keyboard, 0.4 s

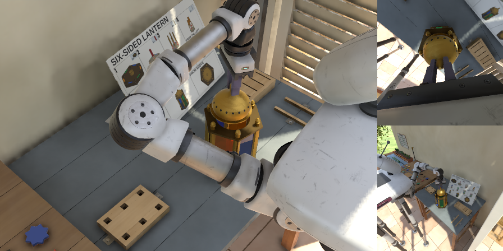R 120 828 930, 0 100 0, -29 0 96, 17. Base. Camera 1123, 1 72 69, 100 -1 0

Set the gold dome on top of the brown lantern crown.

> d5 f10 q3 x17
